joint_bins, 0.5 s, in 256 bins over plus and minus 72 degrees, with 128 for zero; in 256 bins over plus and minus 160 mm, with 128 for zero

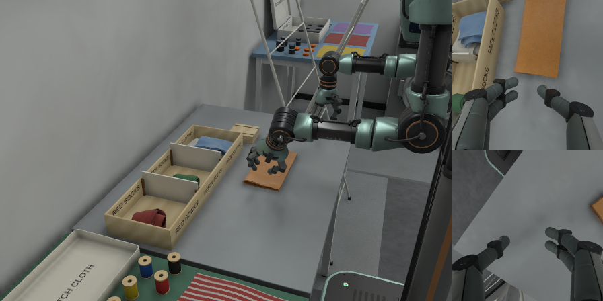R joints -17 -1 105 -1 -88 -46, 317 -237 77, 0 -1 -100, 70 71 -1, 55, tips 0 -36 145, 12 35 147, -12 35 147. L joints -11 5 98 32 -68 -5, 431 169 105, 33 -42 -85, -94 -8 -33, 29, tips 0 24 145, 12 -22 147, -12 -23 147. Torso joints 940. Base. Camera 139 1247 800, 31 -81 -50, -94 -35 -1

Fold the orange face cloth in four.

129 128 127 126 126 126 111 128 128 128 128 128 128 128 128 128 128 128 128 128 128 128 59 128 128 128 128 128 128 128 128 128 128 128 128 128
